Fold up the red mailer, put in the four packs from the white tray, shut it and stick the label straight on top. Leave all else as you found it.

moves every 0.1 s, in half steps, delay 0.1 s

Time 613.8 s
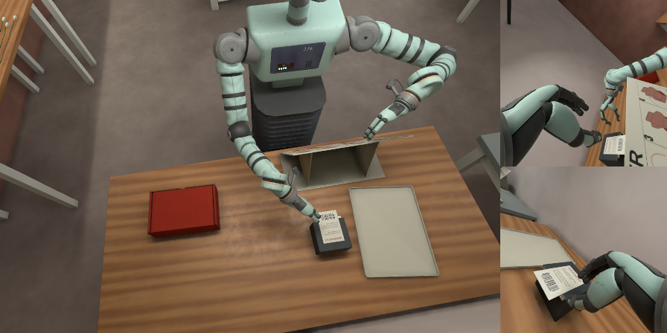C565 R545730309543590496555470422031t513518604i518561605m504561605e480720390 L588680358463587467565550557039t513487605i517435606m503435605e665680435

R507526517483498466500e461526529
R509534522477498455500e455530537
R510540526474498450500e463526537
R510544524476498449500e505530542
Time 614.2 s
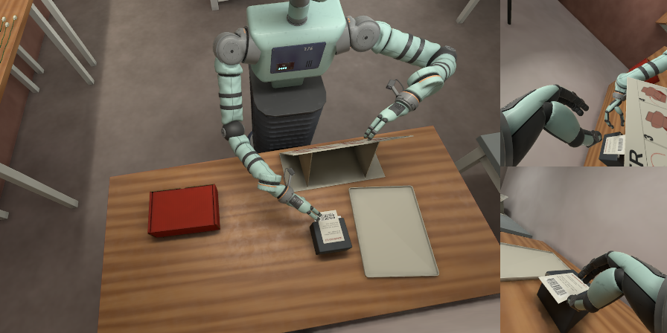C565 R548735312563576487546449427031t513518604i518561605m504561605e472726396 L588680358463587467565550557039t513487605i517435606m503435605e665680435

R507540517479502454500e555530548
R507532515482502462500
R506520513485500473500
R505510509491500484500
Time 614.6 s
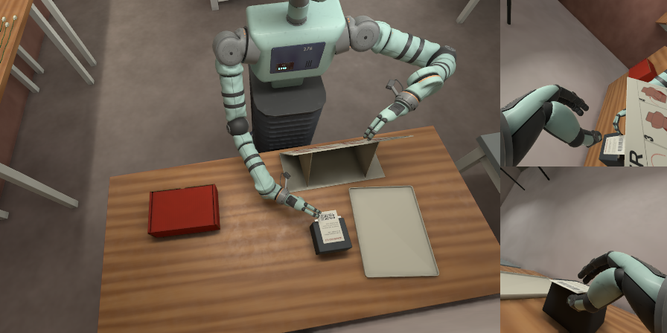C565 R551744316584548476525426438031t513517604i518561605m504561605e480731406 L588680358463587467565550557039t513487605i517435606m503435605e665680435

R502502506496502493500
R497498503
hold
hold
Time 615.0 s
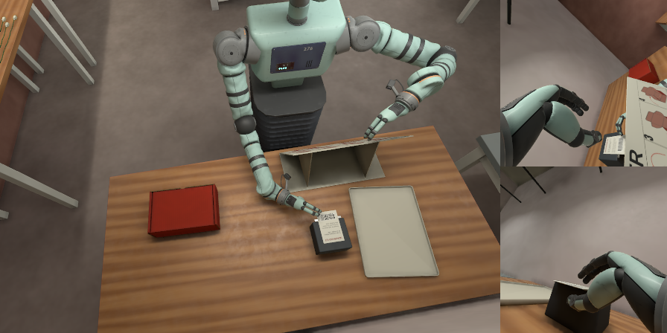C565 R552745317588541474519421441031t513517604i518561605m504561605e485732407 L588680358463587467565550557039t513487605i517435606m503435605e665680435

hold
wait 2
R498494501
hold
hold
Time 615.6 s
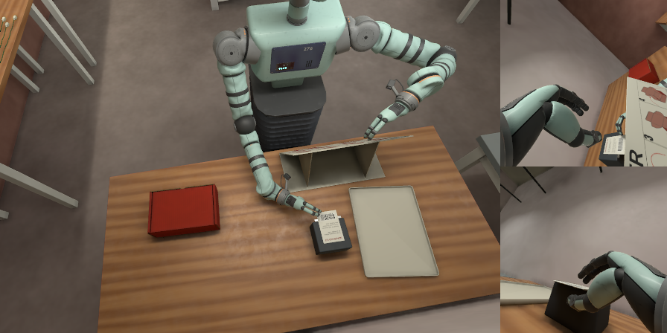C565 R552745316587541474519421441031t513517604i518561605m504561605e485732407 L588680358463587467565550557039t513487605i517435606m503435605e665680435

hold
R509496495
R519496488e511484476
R526494483e513480467
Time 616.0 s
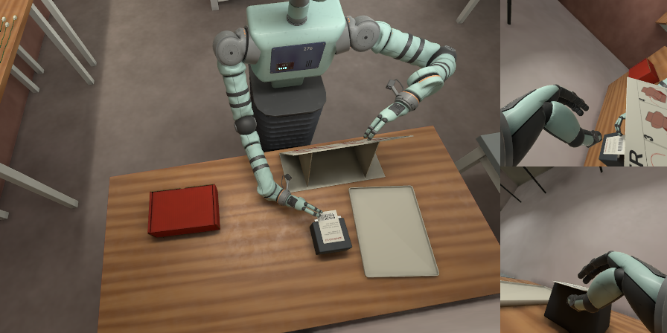C565 R553745315588541474519421441031t513517604i518561605m504561605e486731406 L588680358463587467565550557039t513487605i517435606m503435605e665680435

R528494481e514476464
R520494485e512480471
R510494493t500503500i500498500m500498500e509486481
R504494499t500508500i500492500m500492500e503492489
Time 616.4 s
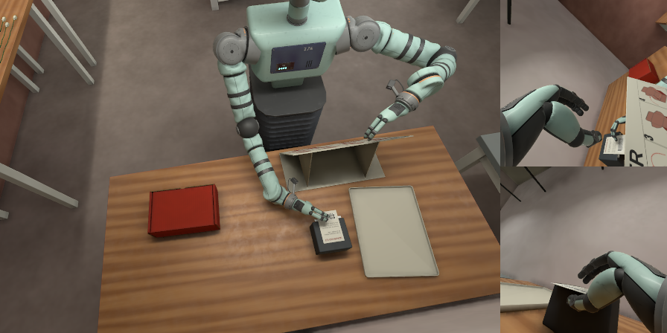C565 R559744311588541474519421441031t513518604i518561605m504561605e488727400 L588680358463587467565550557039t513487605i517435606m503435605e665680435

Rt500512500i500489500m500489500e498496492
Rt500506500i500493500m500494500
R496494501t500504499i500498499m500499499
Rt500501500i500498500m500498500
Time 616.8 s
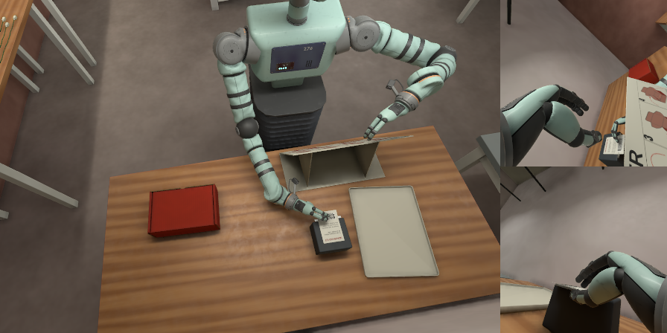C565 R559744311587541474519421441013t513527604i518552605m504552605e488726399 L588680358463587467565550557039t513487605i517435606m503435605e665680435

R499494503i500499500m499500500
Rt500504499i500497500m500499500
Rt500503500i500497500m500497500
Rt500504500i500496500m500496500
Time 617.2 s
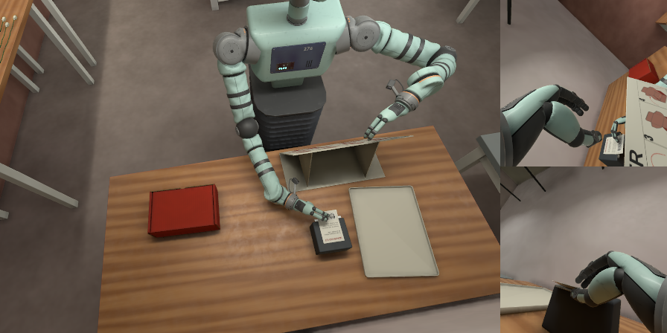C565 R559744311587541474519421441009t513529604i518550605m504552605e488726399 L588680358463587467565550557039t513487605i517435606m503435605e665680435

Ri500496500m500496500
Rt500503500i500496500m500496500
Rt500504500i500496500m500496500
Ri500496500m500501500
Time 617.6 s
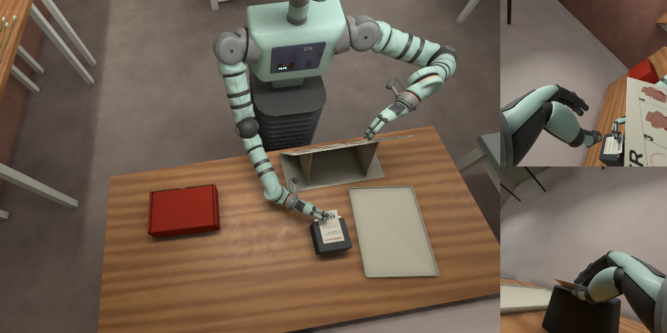C565 R559744311587541474519421441002t513532604i518545605m504547605e488726399 L588680358463587467565550557039t513487605i517435606m503435605e665680435

Rt500504500m500501500
Rt500503499i500498499m500498499
Rt501507497i500495498m500496499
Rt501510495i499493496m500495498
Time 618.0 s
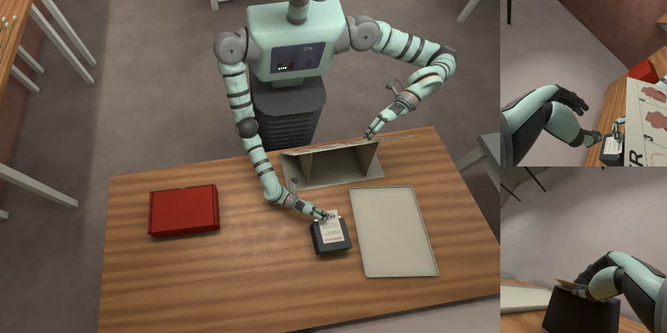C565 R559744311587541474519421441000t513533605i518544606m503548605e488726399 L588680358463587467565550557039t513487605i517435606m503435605e665680435

Rt501510496i499494497
Rt501511496i499494497m500495498
Rt501510497
hold
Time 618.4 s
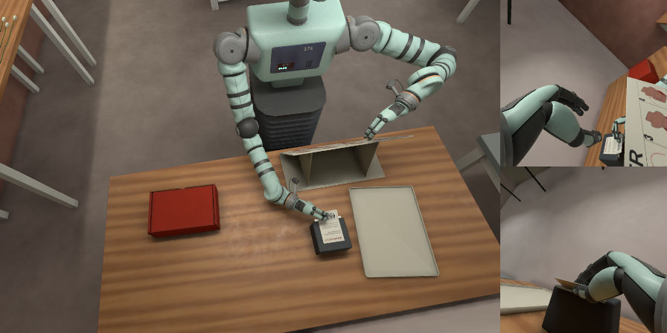C565 R559743311587541474519421441000t513535604i517543605m503547605e488726399 L588680358463587467565550557039t513487605i517435606m503435605e665680435

R497496503
R497490503497500499500
R497482503
R496468508496500499500
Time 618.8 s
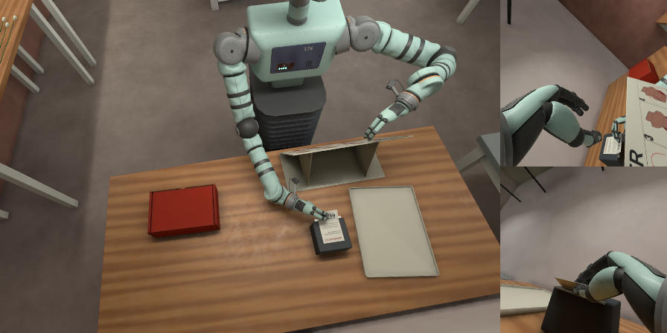C565 R559743311588540473518421442000t512535604i517544605m503546605e488726399 L588680358463587467565550558039t513487605i517435606m503435605e665680435

R494454508494500500500t501507497i500494498m501497499
R490440507493500498500t501506498m501498499
R488430508491500497500t501505498i500495498
R483428507489498497500e465502494
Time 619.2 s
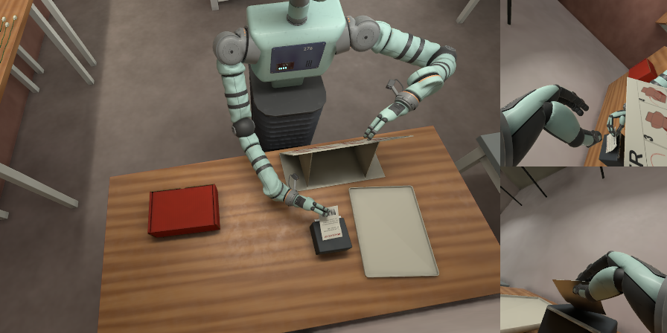C565 R558732312588539471518418446000t513535604i518543605m504545605e484728401 L588680358463587467565550557039t513487605i517435606m503435605e665680435

R479430507489498499500t501507497i499494498
R477440505493500498500t501508497
R478454505495500497500t501509497i499493497
R487468504495500497500t501508497i500494497
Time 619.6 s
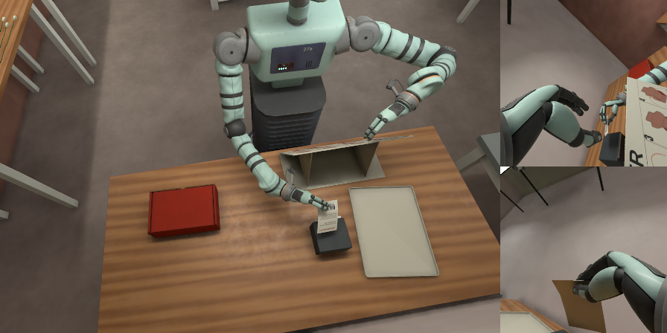C565 R554719313588536469518415451000t513535604i517543605m504545605e475728400 L588680358463587467565550557039t513487605i517435606m503435605e665680435

R492480502t501506498i500495498
R494490502497500499500
R496494501
hold
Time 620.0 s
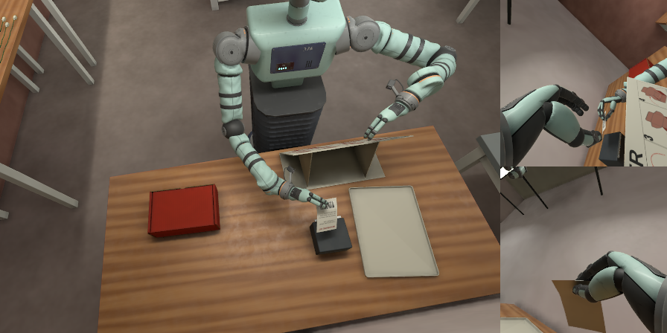C565 R553715313588535468517413453000t513535604i518543605m504545605e473728399 L588680358463587467565550557039t513487605i517435606m503435605e665680435

hold
hold
B500495500
B499486500
B499477500
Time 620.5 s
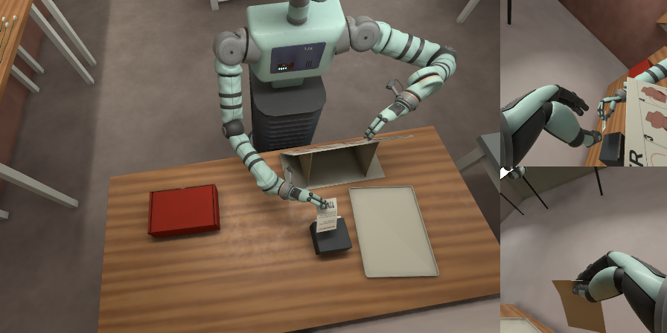C565 R553715313588535468517413453000t513535604i518543605m504545605e473728399 L588680358462587467565550557039t513487605i517435606m503435605e664680435

B499468500
B499459499
B498452499
B498446500
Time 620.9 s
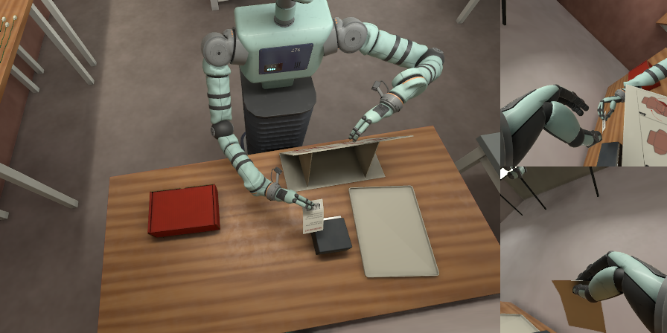C565 R538715312588535468517413453000t513535604i518543605m504545605e459728398 L573680357463587467565550557039t513487605i517435606m503435605e650680433

B498441500
B498437499
B497434499
B497433499
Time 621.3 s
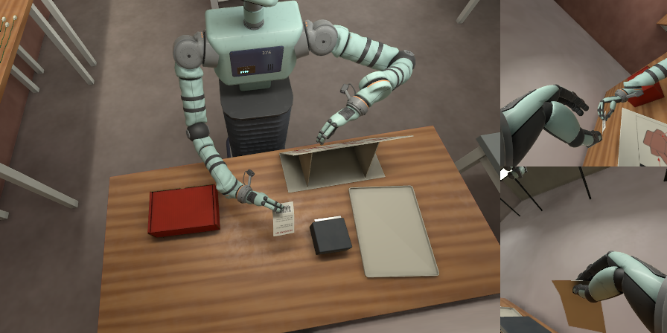C565 R512715310588535468517413453000t513535604i518543605m504545605e433728397 L547680355462587467565550557039t513487605i517435606m503435605e625680432

B498433499
B498435500
B497438500
B498443499
